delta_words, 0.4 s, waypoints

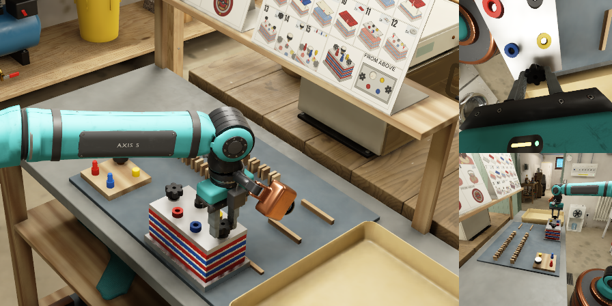R 37 1000 1200, 0 100 0, 77 0 64, 36. Base. Camera 1146, 3 56 83, 100 -5 0

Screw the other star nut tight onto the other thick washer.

R left 1 down 1 cw 56 close 36 B500500500
